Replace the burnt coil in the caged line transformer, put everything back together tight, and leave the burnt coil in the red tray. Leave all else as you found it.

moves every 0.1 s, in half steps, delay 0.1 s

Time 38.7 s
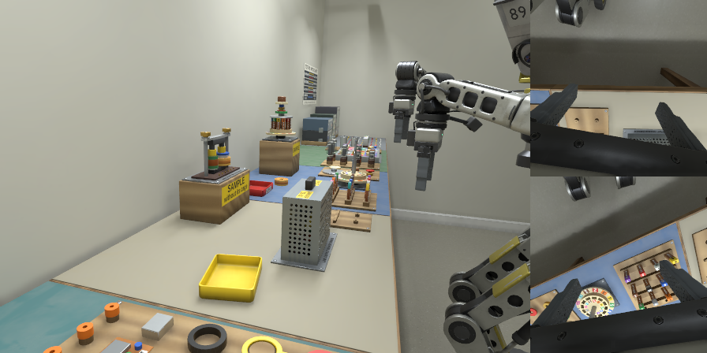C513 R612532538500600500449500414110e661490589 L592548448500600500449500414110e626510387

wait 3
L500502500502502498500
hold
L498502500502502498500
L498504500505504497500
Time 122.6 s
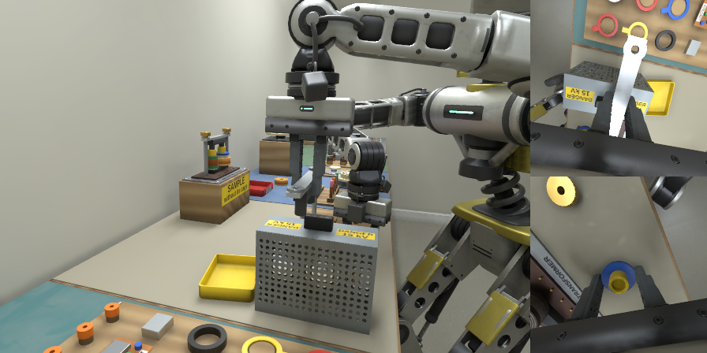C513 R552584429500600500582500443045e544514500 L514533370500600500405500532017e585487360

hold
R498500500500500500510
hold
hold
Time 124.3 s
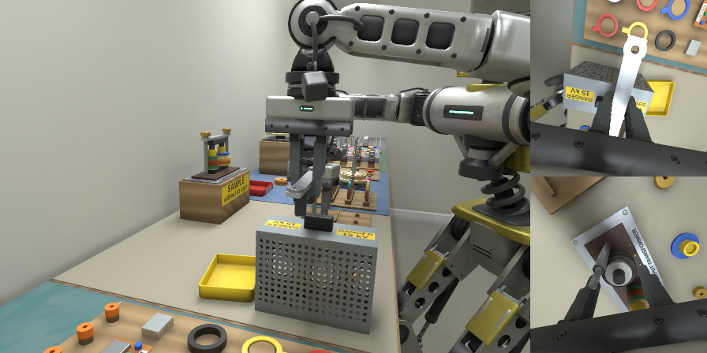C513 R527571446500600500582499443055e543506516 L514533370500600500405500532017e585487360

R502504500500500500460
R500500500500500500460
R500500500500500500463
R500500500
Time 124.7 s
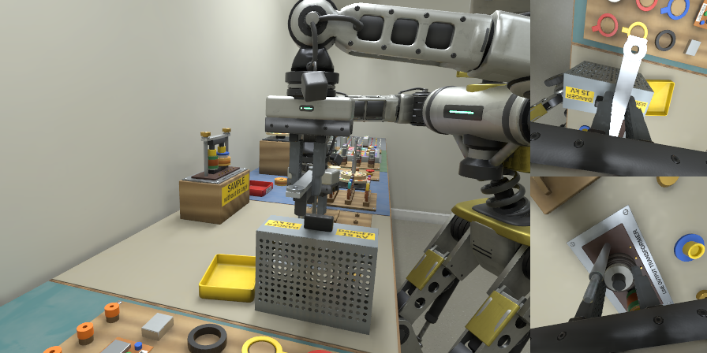C513 R528572446500600500582500443037e543507516 L514533370500600500405500532017e585487360

hold
hold
R500472500
R498442502
R481420507
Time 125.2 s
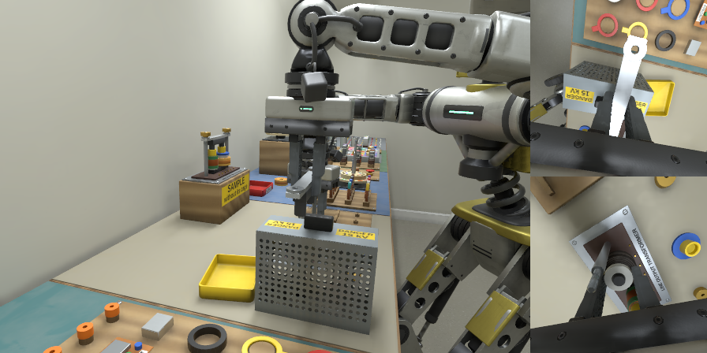C513 R527565446500600500582499443037e543504517 L514533370500600500405500532017e585487360

R456414519
R436444544500506500500
R429480571500514500500
R451498597500524500500
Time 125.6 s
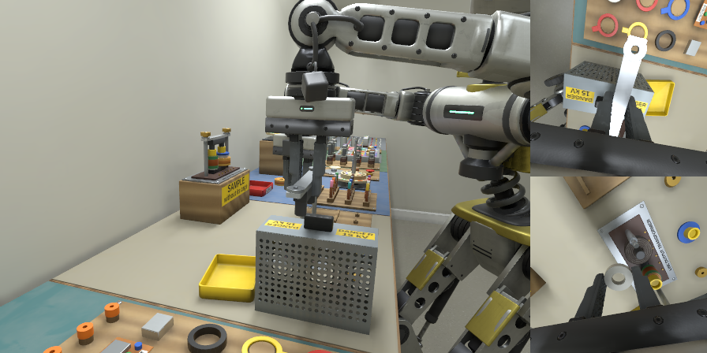C513 R513553458500600499578499437037e543499522 L514533370500600500405500532017e585487360

R483500615502530500500
R500498622502534500500
R502498622500536500500
R502500622500536500500e543498596
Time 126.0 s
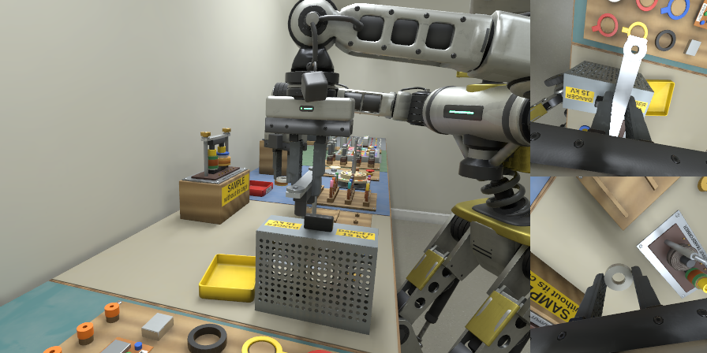C513 R513553482500600500561500421037e549499545 L514533370500600500405500532017e585487360

R502500622500534500500e548500589
R504500620500534500500e553502582
R504500620502536498500
R502498622502536498500
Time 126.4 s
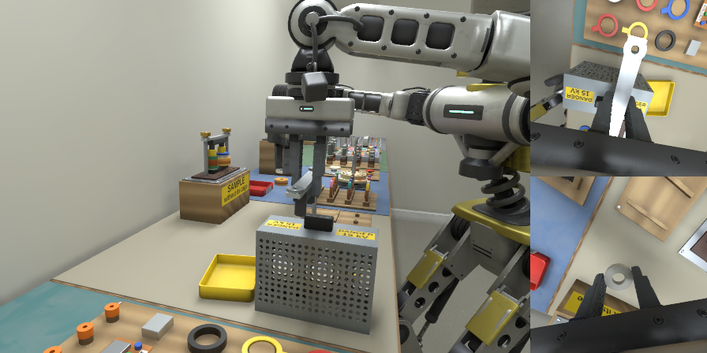C513 R514553512500600500534500406037e561500563 L514533370500600500405500532017e585488360

R502498622500534500500
R502500622500534500500
R502500622502536500500
R502498620502536500500
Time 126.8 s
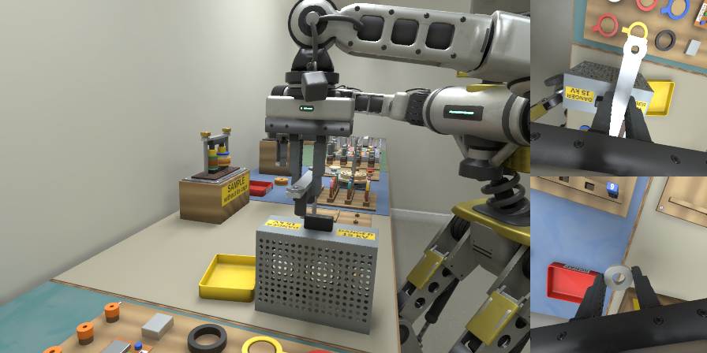C513 R514553540500600500507500400037e575502576 L514533370500600500405500532017e585487360

R502498620500534500500
R502500622500534500500
R502500622500536500500
R502498622502536500500
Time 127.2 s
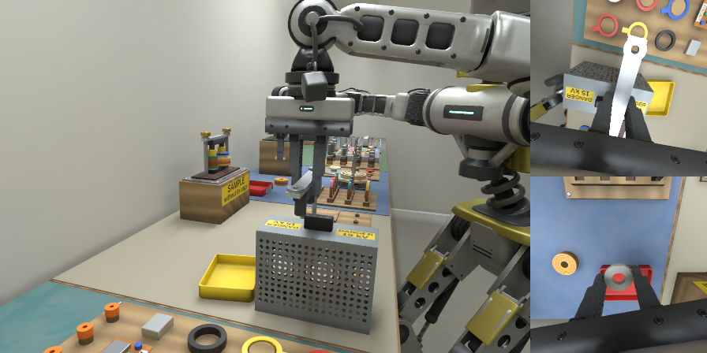C513 R515553567500600499480499402037e584504582 L514533370500600500405500532017e585487360

R502502620502534500500
R502520610502532500500
R501538593500528500500
R501548555500516500500
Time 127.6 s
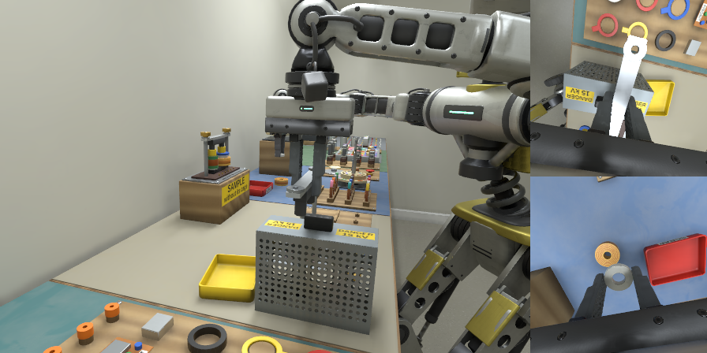C513 R515557588500600499460499408037e587505583 L514533370500600500405500532017e585487360

R499550516
R500532500
hold
hold
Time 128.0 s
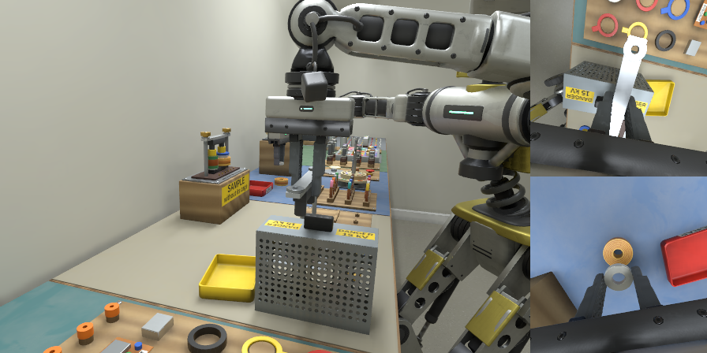C513 R515564590500600500458500409037e587506583 L514533370500600500405500532017e585487360

hold
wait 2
R507520495
R514540490
R513554492
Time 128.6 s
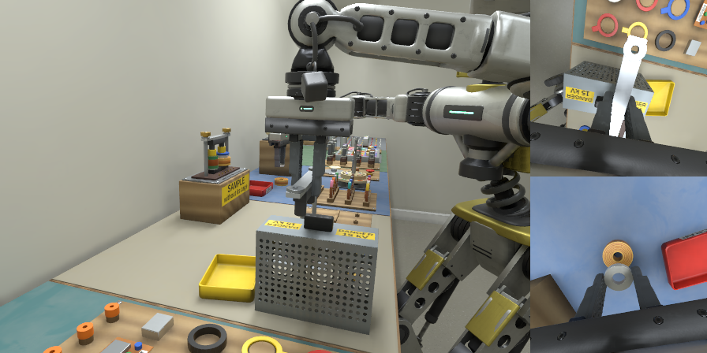C513 R517569588500600500458500409037e589507583 L514533370500600500405500532017e585487360

R509556493500500500500
R505544497
R502528498e496498501
R502514500e498496502
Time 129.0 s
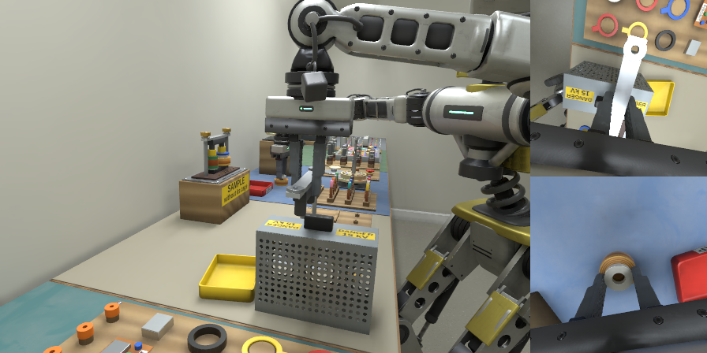C513 R518578588500600500458500409037e588507583 L514533370500600500405500532017e585487360

Re498498500
hold
hold
R500500500500500500513
hold
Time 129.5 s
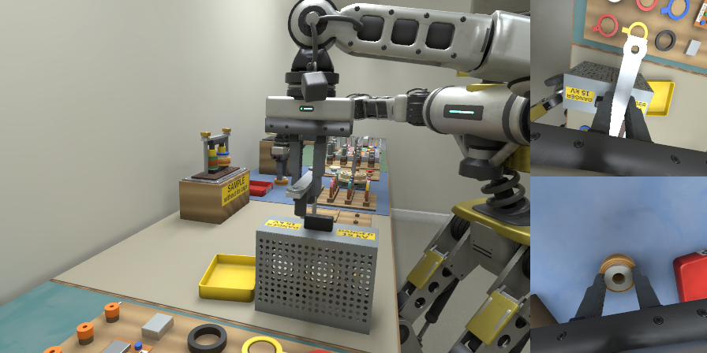C513 R518578588500600500458500409045e588507583 L514533370500600500405500532017e585487360

hold
hold
R500484500
R500456500
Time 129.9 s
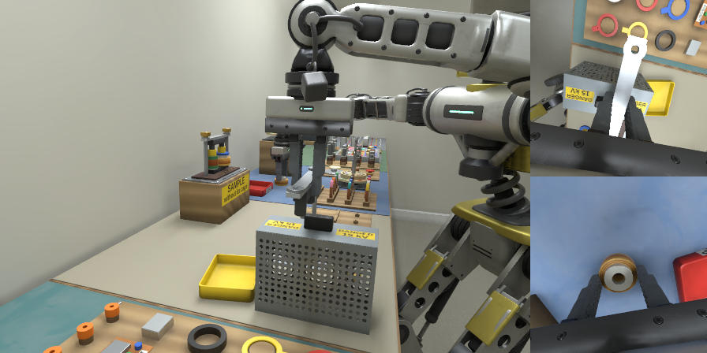C513 R518577588500600500458500409050e589507583 L514533370500600500405500532017e585487360

R502426488500498500500
R505406468500494500500
R512414439500488500514
R520446406500482500500
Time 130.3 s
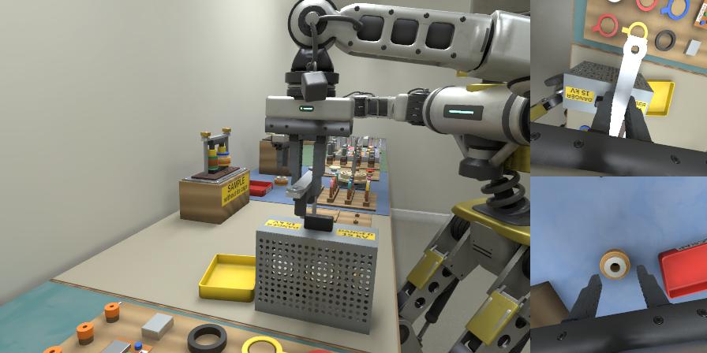C513 R519559580500600500463500407063e592505585 L514533370500600500405500532017e585487360

R523474384500478500500
R525492376500476498500
R527500375500476498500
R525500374498476500500
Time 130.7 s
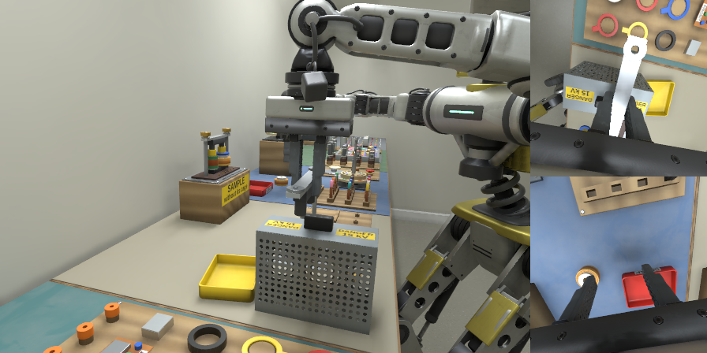C513 R524555558500600501477501403064e590505584 L514533370500600500405500532017e585487360

R525500374498476500500e460490483 Le500500500
R525502374498476498500e449486475
R525500374498476500500e441490468
R527500375498476500500e436490461
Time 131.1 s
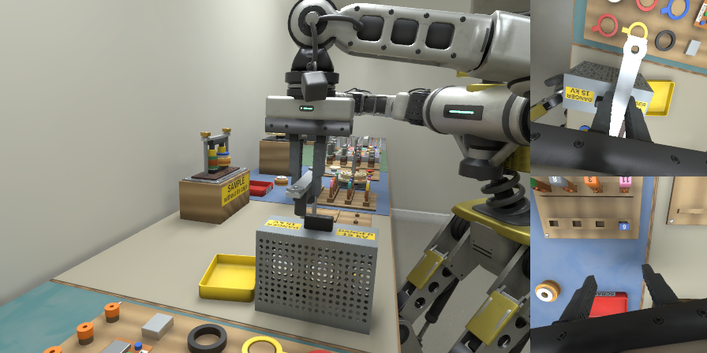C513 R530555526500600501498501400064e579503579 L514533370500600500405500532017e585487360

R527500377498476500500e429488450
R525498376498476500500e427486441
R523498376498474500500e425488429
R519498375500472500500e423488414
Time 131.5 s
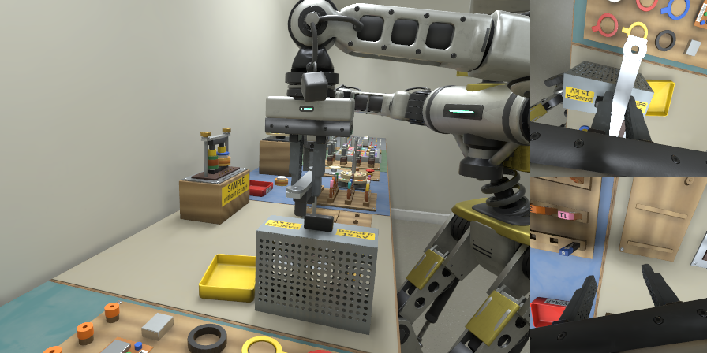C513 R535555502500600500515500401064e563500565 L514533370500600500405500532017e585487360

R507498375500464500500e427488403
R494498375498456500500
R482498377498448500500
R472496378498440500500
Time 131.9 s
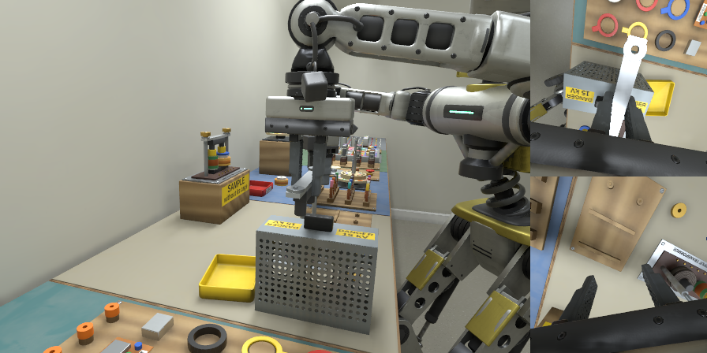C513 R536555474500600500543500410064e548498542 L514533370500600500405500532017e585487360

R467506383500438500500
R466524389500440500500
R474554414498454500500
R485588457498476502500
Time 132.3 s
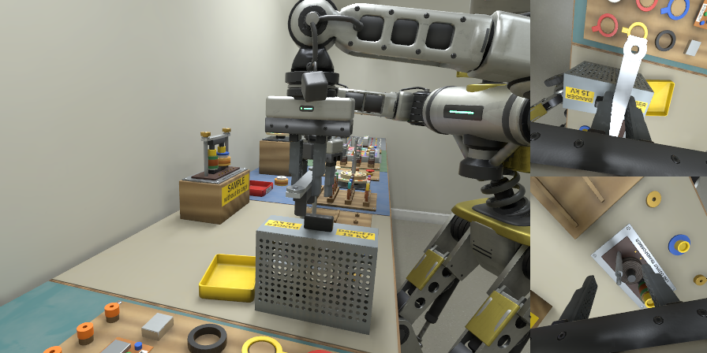C513 R528560447501600501580500440064e543502518 L514533370500600500405500532017e585487360

R491596490500492502500
R496574501
R500544502
R500518502
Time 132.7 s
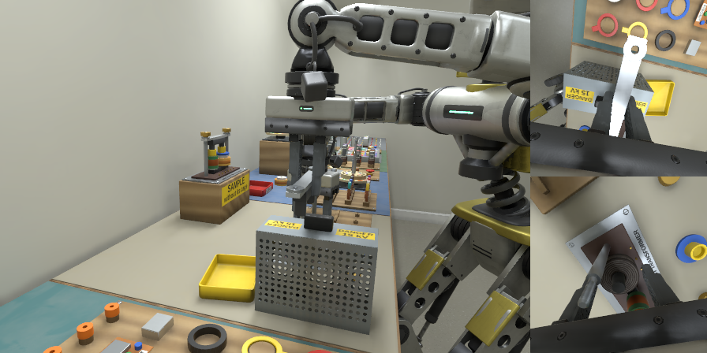C513 R528576446500600501582500443064e543510515 L514533370500600500405500532017e585487360

R500504502498500500460
R500500502500500500460
R500500500500500500460
R500500500500500500490
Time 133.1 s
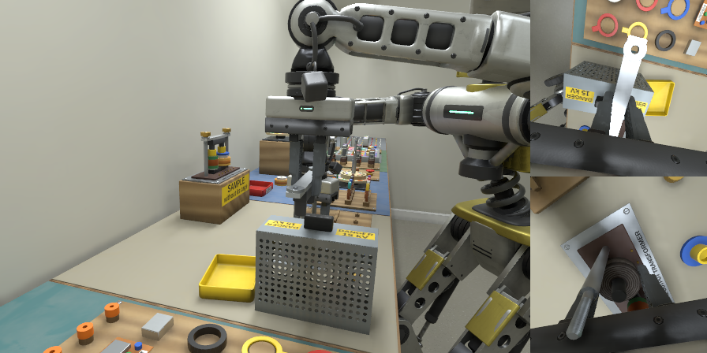C513 R528577446500600500582500443053e543511515 L514533370500600500405500532017e585487360

R500500500500500500490
R500500502500500500490
hold
R500500500
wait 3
R500468500
R500432500
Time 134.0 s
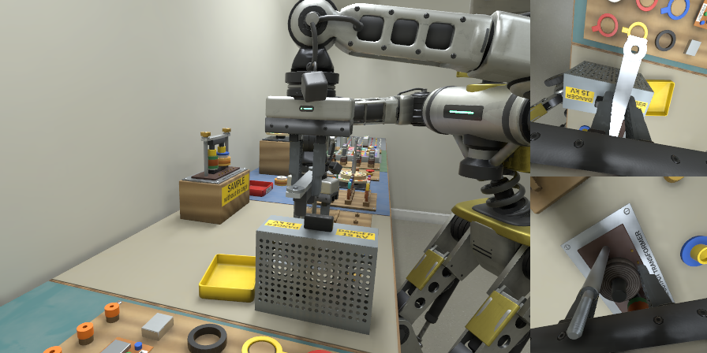C513 R528576446501600500582500443053e543509516 L514533370500600500405500532017e585487360

R500398500
R500376502e503434507
R496366510500504500500e507426509
R494370523500510500500
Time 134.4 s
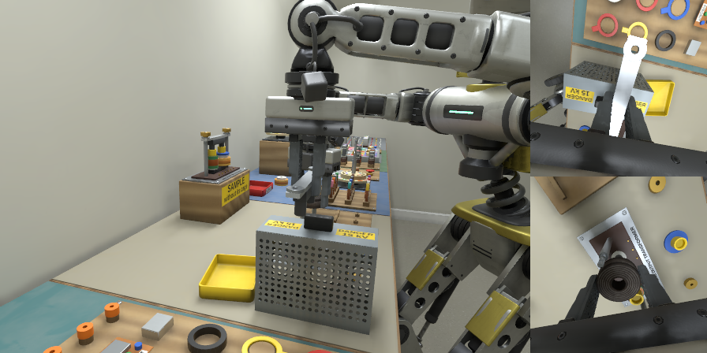C513 R527549447500600500582500442053e543496517 L514533370500600500405500532017e585487360

R485388552500520500500
R476412583500530500500
R468454606500538500500
R464492620500544500500
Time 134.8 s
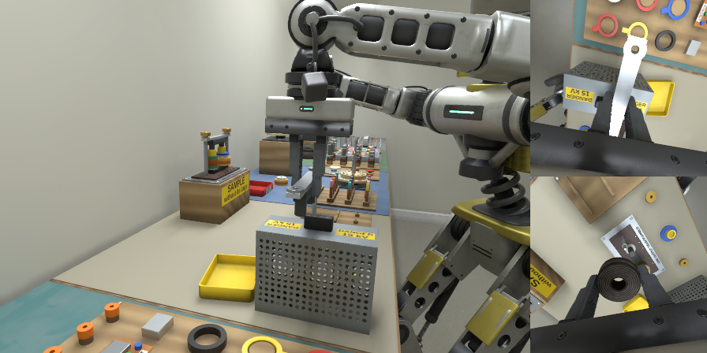C513 R522530464500600499567500426053e546488531 L514533370500600500405500532017e585487360

R463524626502548498500
R465540624502546498500
R465548622500544500500e536524585
R466548620500544500500e538524575
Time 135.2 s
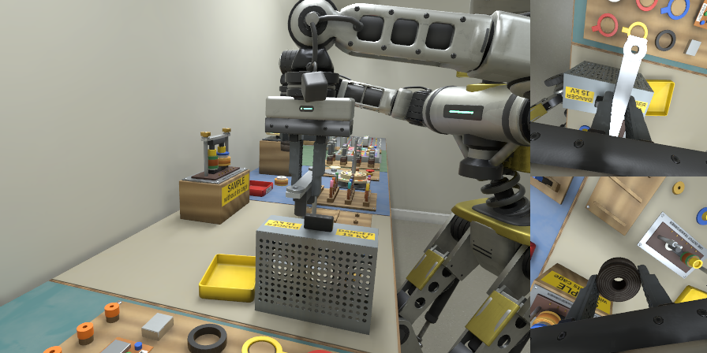C513 R514537491500600500537500407053e553493551 L514533370500600500405500532017e585487360

R464548620502546500500e540522565
R464548620502546500500
R464546620500544500500
R466548620500544500500
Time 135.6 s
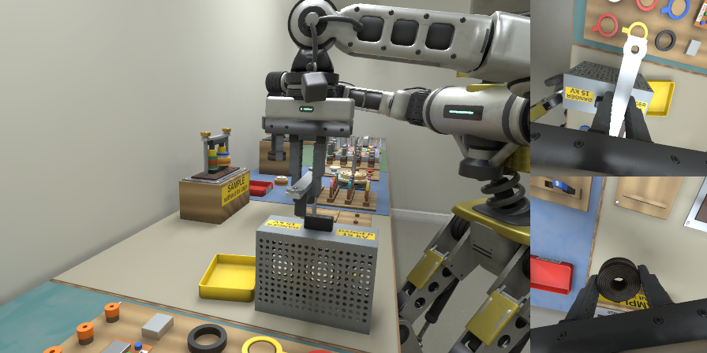C513 R507547515501600500507500400053e562499564 L514533370500600500405500532017e585487360

R466548620502544502500
R466546620502544502500
R464546618500544500500
R467544612500542500500
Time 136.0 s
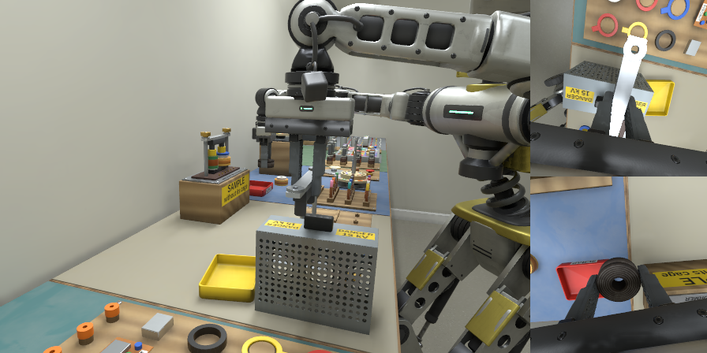C513 R500558542500600500473500404053e567503569 L514533370500600500405500532017e585487360

R473534589502534500500
R482522560502524502500
R491510529
R497502508
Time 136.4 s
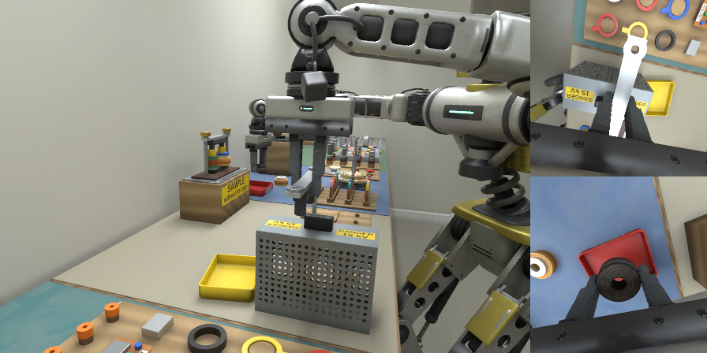C513 R495565559500600500451500413053e566506569 L514533370500600500405500532017e585487360

R498498498500500500500
hold
R500502498
R499524494
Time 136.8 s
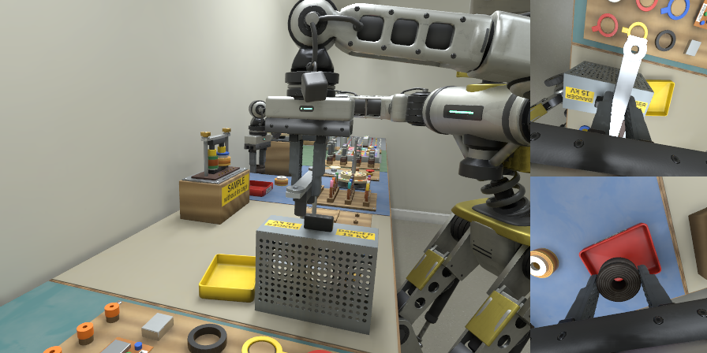C513 R495565559500600500451500413053e566506569 L514533370500600500405500532017e585487360

R495548491
R495564493500498500500e491514490
R498568498
R500550498
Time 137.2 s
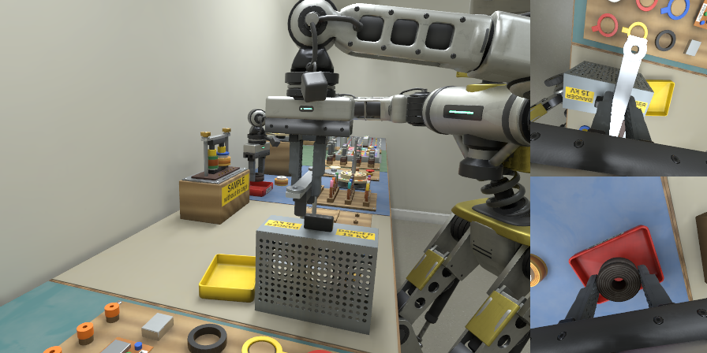C513 R494578558500600500452500412053e564509567 L514533370500600500405500532017e585487360

R502530500
R500512500
hold
R500500500
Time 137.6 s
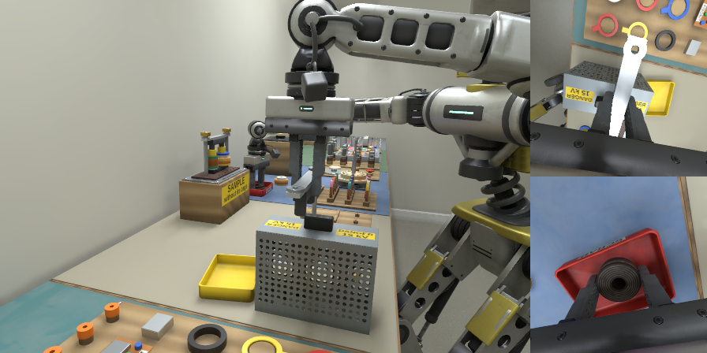C513 R494582558500600500452500412053e564511566 L514533370500600500405500532017e585487360

hold
R500500500500500500510
R500500500500500500508
hold
hold
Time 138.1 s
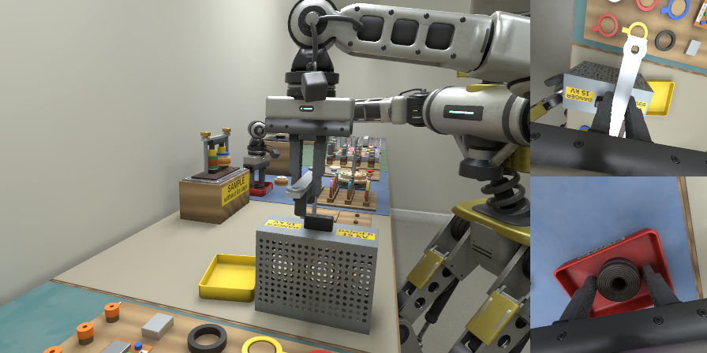C513 R494582558500600500452500412061e564511566 L514533370500600500405500532017e585487360

R502496500
R500472500
R501444504
R515424519
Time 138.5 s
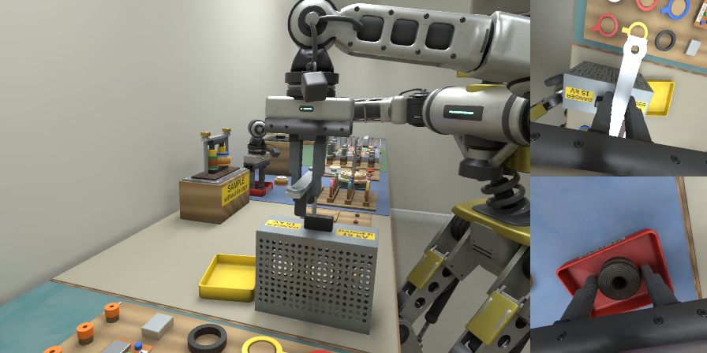C513 R494576558500600500452500412061e565509568 L514533370500600500405500532017e585487360

R530418538500498500500
R552450563500496498500
R569488585500494498505
R574508593500494500500
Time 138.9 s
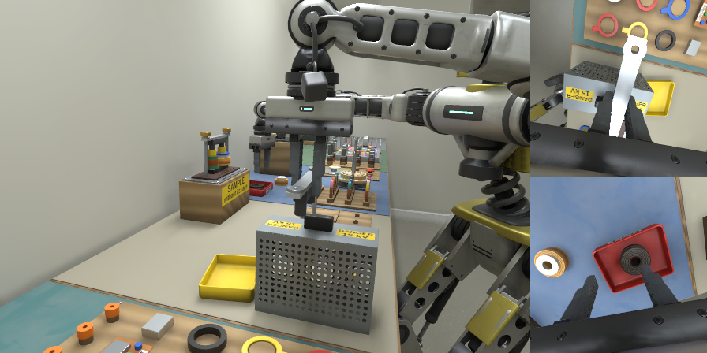C513 R505565571500600500455500411066e576505577 L514533370500600500405500532017e585487360

R570510589500494500500
R557510568
R541508547500496500500
R520504526
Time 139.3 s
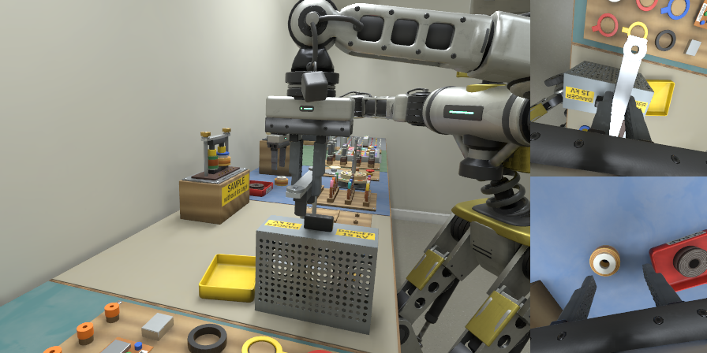C513 R517567587500600500458500409066e590506584 L514533370500600500405500532017e585487360

hold
hold
R500520500500500498500
R500540502
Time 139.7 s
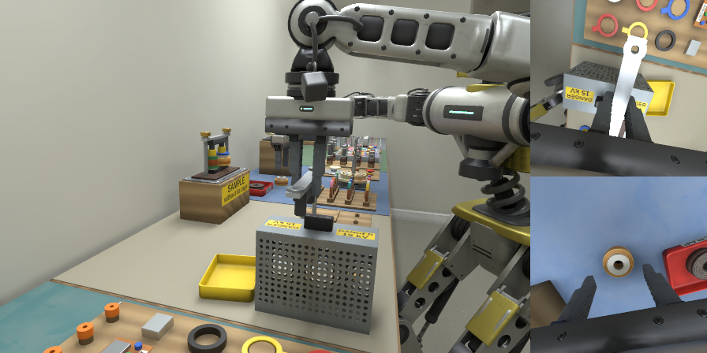C513 R518568588500600500458500409066e590506584 L514533370500600500405500532017e585487360

R500556500
R500560498
R500550500
R500534500
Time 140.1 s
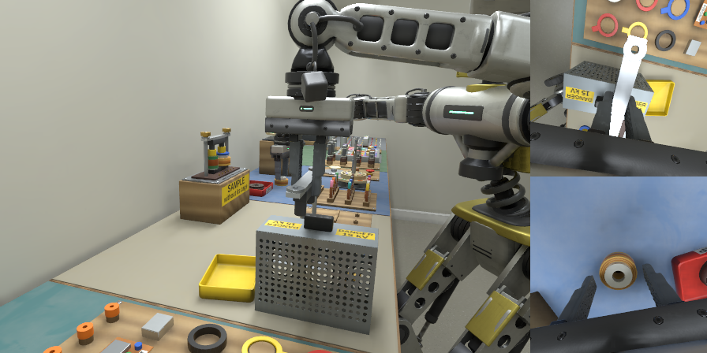C513 R518580588501600500458501409066e588508583 L514533370500600500405500532017e585487360

R500518500
hold
hold
R500498500500500500460
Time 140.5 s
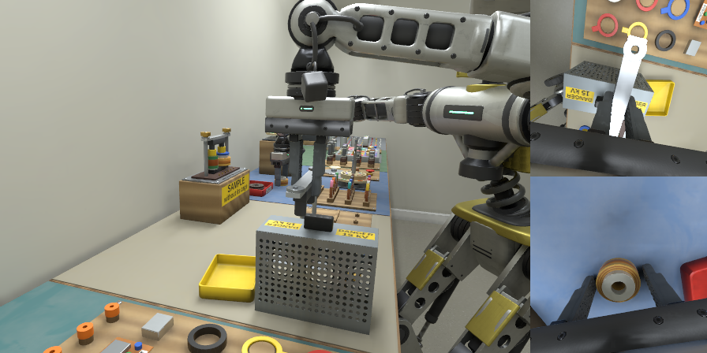C513 R518583588500600500458500409066e587509583 L514533370500600500405500532017e585487360

R500498500500500500460
R500500500500500500460
R500500500500500500490
R500496500500500500490
R500476500500500500490
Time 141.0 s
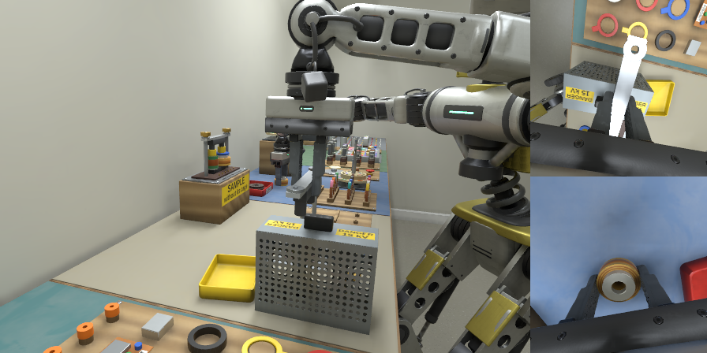C513 R518583588501600500458500409053e587509583 L514533370500600500405500532017e585487360

R500450500
R501424494
R498408486500496500500
R497406469500490500500
